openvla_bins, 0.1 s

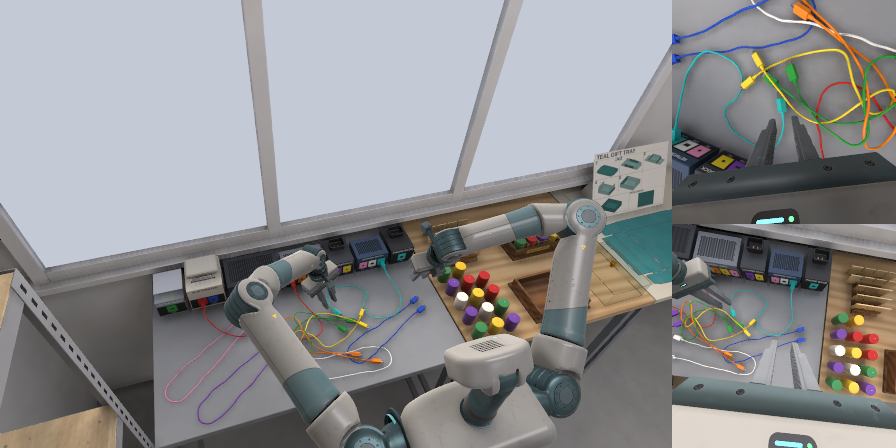R 258 161 1348, -14 42 90, 95 -19 24, 25. L -23 279 1551, 20 67 71, -73 59 -35, 28. Base. Camera 1348, 3 -71 -71

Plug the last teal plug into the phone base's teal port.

128 128 128 128 128 128 49 128 129 129 128 128 128 33 128 128 128
